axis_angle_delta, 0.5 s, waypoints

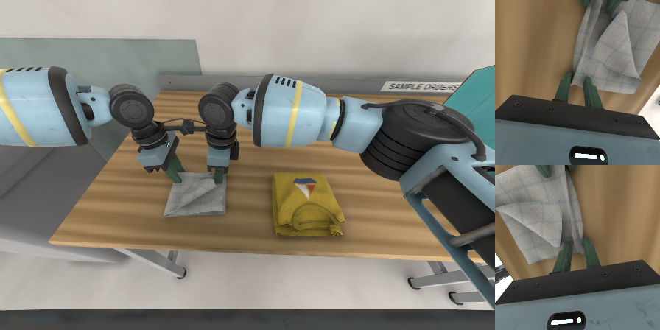R 511 78 15, -6 14 -99, 100 0 -6, 23. L 511 195 15, -7 -15 -99, -100 -2 7, 24. Base. Head 0 50. Camera 222 0 401, 64 0 -76, 0 -100 0

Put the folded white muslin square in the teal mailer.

right position: -0.6 0.0 -0.2; rotation: -0.22 0.97 0.13 0.7; gripper: 0.9
left position: -0.5 0.0 -0.1; rotation: 0.85 0.01 -0.53 0.4; gripper: 0.9
base: 0.0 0.0 0.0
